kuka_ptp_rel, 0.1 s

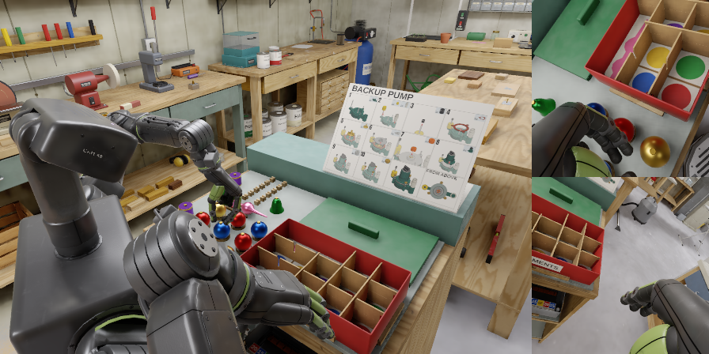R joints 145 78 -72 142 -59 108 -110, 217 -259 1125, 0 0 -100, 100 0 0, 96, tips 15 -12 123, 21 106 124, 4 106 125, -13 107 122, -28 104 102. L joints 121 66 -99 132 103 -81 59, 322 195 996, -38 -7 -92, -92 18 36, 15, tips 15 -32 124, 23 -62 125, 6 -62 125, -10 -40 66, -22 -39 60. Torso joints 344. Base. Camera 72 -526 1531, 41 77 -48, 87 -49 -3

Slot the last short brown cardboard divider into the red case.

L: PTP_REL {A1 0.65, A2 2.10, A3 0.00, A4 0.73, A5 0.65, A6 -2.60, A7 2.23}
L: GRIP(15.5)
